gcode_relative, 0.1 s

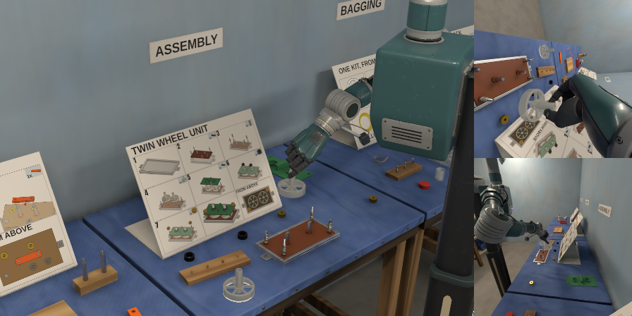R 371 -107 173, 55 6 -83, -11 99 0, 4, tips 16 33 124, 16 60 125, 7 45 63, -10 43 56, -22 42 51. Base. Camera -258 1300 980, 44 -78 -45, -87 -50 1

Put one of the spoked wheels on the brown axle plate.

G91 G1 X-16.7 Y4.3 Z-11.6 A0.0 B0.0 C1.2 S0.0
